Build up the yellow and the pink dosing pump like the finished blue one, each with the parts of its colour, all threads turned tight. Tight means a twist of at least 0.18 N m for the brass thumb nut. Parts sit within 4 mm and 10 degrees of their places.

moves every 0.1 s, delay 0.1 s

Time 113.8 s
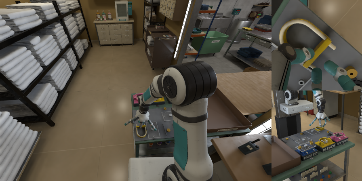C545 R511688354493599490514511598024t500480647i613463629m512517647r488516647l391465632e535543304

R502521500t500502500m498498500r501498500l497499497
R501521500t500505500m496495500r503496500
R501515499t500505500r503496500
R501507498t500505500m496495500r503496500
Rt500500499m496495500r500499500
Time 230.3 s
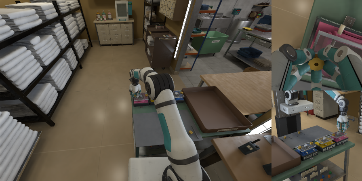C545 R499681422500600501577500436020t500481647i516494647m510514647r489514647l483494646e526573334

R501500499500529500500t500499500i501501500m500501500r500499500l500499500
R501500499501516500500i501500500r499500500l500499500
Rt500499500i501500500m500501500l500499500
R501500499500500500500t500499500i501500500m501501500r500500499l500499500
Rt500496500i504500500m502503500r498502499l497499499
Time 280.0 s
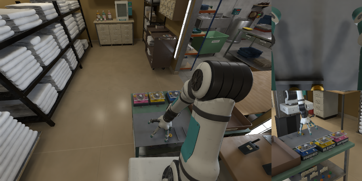C545 R547695347481598499573515566158t500410646i585472647m553573647r447573647l414472647e554542304

R496498500
R496496499
R497494498
R497494498r502498501
R496494499r503497502
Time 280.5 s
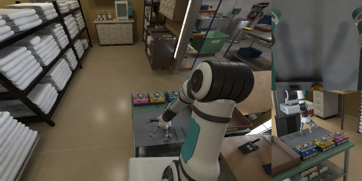C545 R545693347481598499573515566158t500410646i585472647m553573647r445576645l414472647e552541302

R496495499r504496502
R496495499r505494503
R495495499r506493503
R495496498
R495496498r507492504
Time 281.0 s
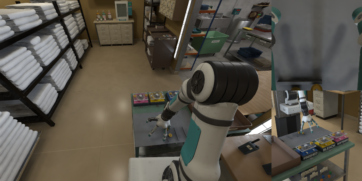C545 R543691347481598499574515566158t500410646i585472647m553573647r444577644l414472647e551539300

R494496498r508491505
R494497498
R494498498r508490505
R494499499r508490505
R493499499
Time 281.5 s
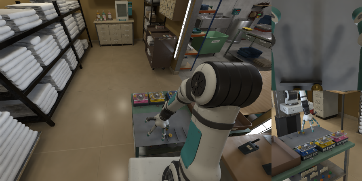C545 R540689347482598499574514566158t500410646i585472647m553573647r446574646l414472647e549538297

R493499499r508490504
R494499498
R494500498
R494501499r503496502
R494500499r497503499
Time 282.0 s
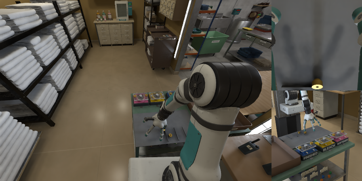C545 R537688346482598499574515566157t500410646i585472647m553573647r453565649l414472647e548538297

R495500499r495507498
R495500499500500500500r495507497
R495499499
R498490499r498502499
R502481499
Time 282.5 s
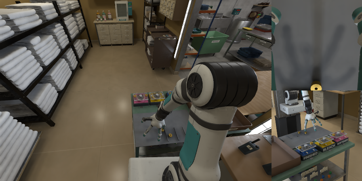C545 R533687346481598498573515566158t500410646i585472647m553573647r448573647l414472647e547538295

R503485498
hold
hold
hold
R502489500t500502500i499500500m499499500r501498500l502501500
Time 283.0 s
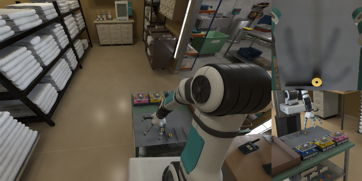C545 R534683346481598498573515566158t500410646i585472647m553573647r447573647l414472647e547536292

R503481500500498500500t500506500i495501500m497496500r503496500l505502500
R508488500500488499500t500509501i492502500m495494500r505493500l508503500
R513499500500478498500t500510500i491503499m494492499r506492499l509503499
R513504501501473497500t500509499i491503499m494492499r506492499l509503499
R511505501501470497500t500507500i490503500m494492500r506492500l509503500
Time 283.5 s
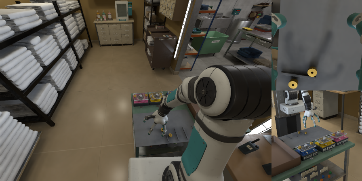C545 R538679346485599494552513584138t500423647i574476647m546563647r455562647l426476647e548535290

R510505500501469497500t500505500i490504500m494492500r506492500l510503500
R510505500502469497500t500505500i490504500m493491500r506491500l511503500
R509504500503470497500t500506500i489504500m493491500r507491500l511504500
R509504500503470498500t500507500i489503500m493491500r507491500l511504500
R509504499503470498500t500508500i489503500m493491500r507491500l511504500
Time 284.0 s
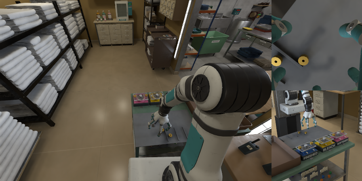C545 R543682347494600492495508600111t500432647i558481647m536550647r464550647l442481647e548537293

R509504499503470498500t500509500i489503500m493491500r507491500l511503500
R509505499503469499500t500509500i489504500m493491500r507490500l511503500
R510505500503469499500t500509500i489504500m493490500r507490500l511504500
R511505500504470500500t500509500i489504500m493490500r507490500l511504500
R512505500504471500500t500509500i489504500m493490500r507491500l511504500
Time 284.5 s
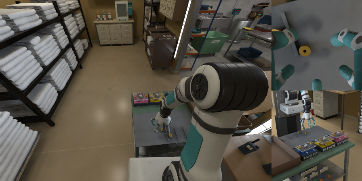C545 R549685347500600497440502580078t500446647i542486647m526536647r474535647l458486647e548537294

R514507500503476500500t500510500i489504500m493490500r507491500l511504500
R515508500502482500500t500511500i489504500m493491500r507491500l511504500
R510505499501490500500t500511500i489503500m493491500r507490500l511504500
Rt500511500i495501500m497495500r503495500l506502500
Rt500511500i495502500m497495500r503495500l505501500
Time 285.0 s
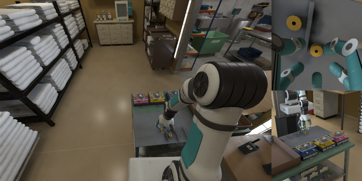C545 R554689348500600500420500560048t500461647i528491647m517524647r483523647l472491647e550538296

Rt500511500
Rt500502500i496501499m498497499r502497499l504501499
Rt500504498i491502497m495493497r505493497l508503497
Rt500503500i499500500m500500499r500500499l501500500
Rt500503499i499501499m499499499r501499499l502500499
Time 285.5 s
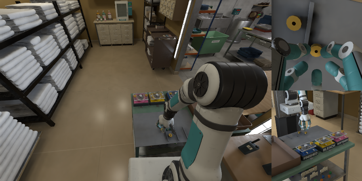C545 R554688348500600500420500560030t500473646i520493645m512517645r488517645l480493646e550538296

Rt500504499i496502498m497496498r503496498l504501498
Rt500501500i502499501m501502501r499502501l497499501
Rt500501500i499500500m500500501r500500501l500501500
Rt500500501i504498502m503504502r497504502l496499502
Rt500500501i503499501
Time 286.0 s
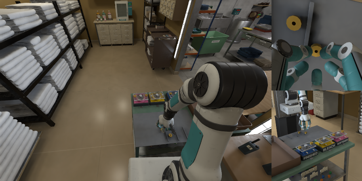C545 R554688348500600500420500561030t500475646i521493646m513518646r487518646l479493646e550538296

hold
hold
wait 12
R501511499
R502521500t500502500i499501500m499498500r501499500l502501500
R502521500t500505500i495502500m497496500r503496500l505502500
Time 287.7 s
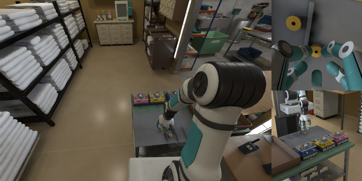C545 R554690348500600500420500561033t500475647i523492647m514520647r486520647l477493647e551539299

R501515499t500505500m497496500
R500507499t500505500i495501500m497496500r503496500l506502500
Rt500505500i495501500m497496500r503496500l506501500
Rt500505500i499500500m497495500r503496500l501500500
Rt500502499i496501498m498497498r502497498l504501498
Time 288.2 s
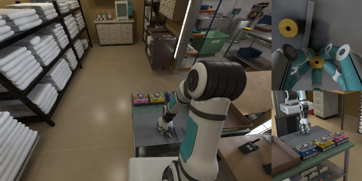C545 R554697348500600500420500561022t500482647i519494648m511516648r489516647l483495648e551542305

Rt500505497i491503495m495493495r505493495l509503495
Rt500508494i487505492m492490492r507490492l514504492
Rt500509495r507490493
Ri488504494r507491494
R501498499t500508496
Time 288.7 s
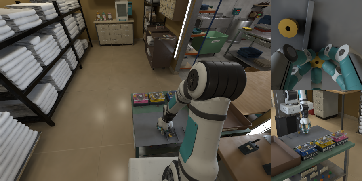C545 R554697348500600500420500561019t500483646i517494646m510515646r489514646l484495647e551542305

R501491499i489504494
R501485502500499500500
R503483512500495500500
R504485523500490500500
R506487536500482500500
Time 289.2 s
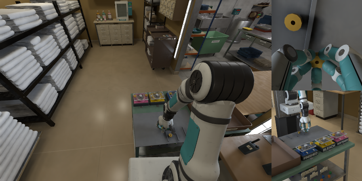C545 R555691352500600500417500556019t500483646i517494646m510515646r489514646l484495647e551540302

R508488544500475500500
R508488547500470500500
R508488548500466500500
R508488548500464500500
R508488547501462500500
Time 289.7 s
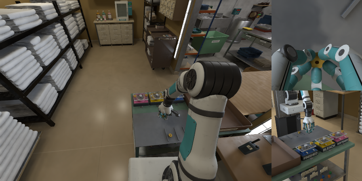C545 R558685377500600499400500505019t500483646i517494646m510515646r489514646l484495647e552546312

R508487547501461500500
R508487547500461500500
R508488547501463500500
R508488547501464500500i489505494m493490494r508492495
R508487547501467500500
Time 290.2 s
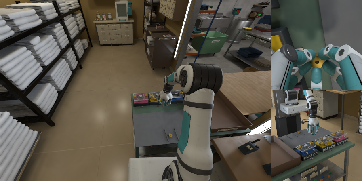C545 R562679404500600500422500437019t500483646i517494646m510515646r489514646l484495647e554556324

R507488546501471500500
R507490542501477500500
R506493536501483500500
R504499525501491500500
R503505513
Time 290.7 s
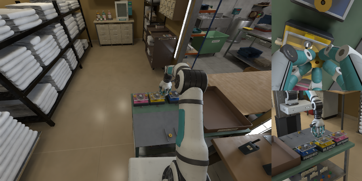C545 R566674427500600500458500409019t500483646i517494646m511515646r489515646l484495647e556570335

R502504505
hold
hold
hold
R500500499501500499500
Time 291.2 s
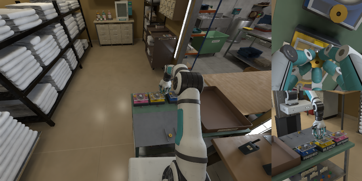C545 R566676429500600500458501409019t500483646i517494646m511515647r489515646l484495647e556571336

R499502499
R499502499
R500502499
R501501499
hold
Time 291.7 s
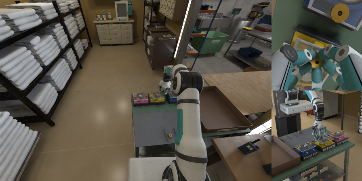C545 R566677429501600501458502409019t500483646i517494646m511515647r489515646l484495647e556572336

hold
hold
R500502499
R500504499
R500504499
R501503499500502500500
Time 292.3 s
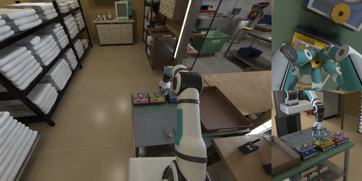C545 R566679429501600501458502409019t500483646i517494646m511515647r489515646l484495647e556572337

R501502499500512500500t500506497l511502494
R501504499500524500500t500500499i494502497m496495497r503496497l506502497
R501504499500537500500t500501499i493503496m496494496r504495496l507502496
R500504499500546500500t500502499i492503496m495493496r504494496l508503496
R500504499500550500500i491503495m494493495r505493495l509503495
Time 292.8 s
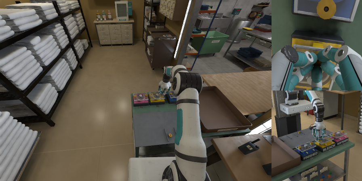C545 R566679430502600501430502429012t500488643i515495645m509512645r491512645l487496645e556573338

R501504499500552500500
R501504499500553500500
R501504499500553500500
R501504499500553501500
R501504499500553501500
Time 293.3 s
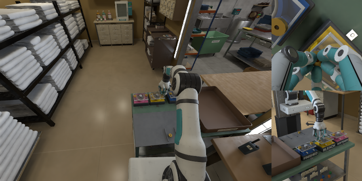C545 R566679430502600499404502528012t500487644i515494645m509512645r492511644l487495645e556574338

R500504499500553500500i491504495
R500504499500552500500
R500504499500552501500
R501504499500553501500r505494496
R500504499500553500500
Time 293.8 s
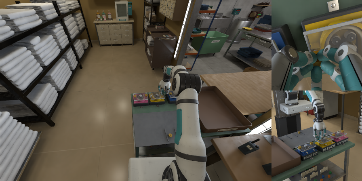C545 R566679430500600498472502596011t500487644i515494645m509511645r491511644l487495645e556575339

R500504499501553500500
R500504499501553500500
R500504499501553501500
R500504499501553501500
R500504499500552500500
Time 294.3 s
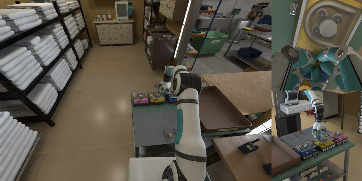C545 R566679430498600500566501575011t500487644i515494645m509511645r491511645l487495645e557574338

R500504499500552500500
R500504499501553500500
R500504499501552500500
R500504500501551500500
R500504500500550500500
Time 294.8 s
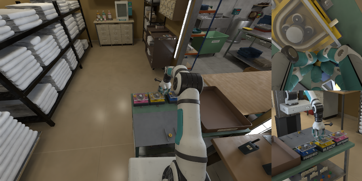C545 R566679430499600501599501486011t500487644i515494645m509511645r491511645l487495645e556573338

R500504500500550500500
R500504500501551500500
R500504500501551500500
R500504500501548500500m495494496r505494496l508503496
R501504500501540500500t500498500i497502498m498498498r502498498l503501498
